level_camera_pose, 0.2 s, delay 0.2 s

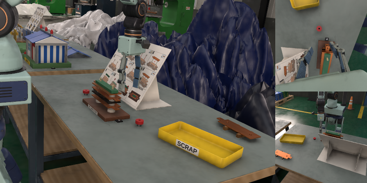R -3 311 1120, 1 100 0, -63 1 -77, 72. Base. Camera 457, 3 29 96, 100 -9 0
R499578530501600500437501423072 B500500500

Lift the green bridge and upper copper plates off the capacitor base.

R481577547500600500421500438072
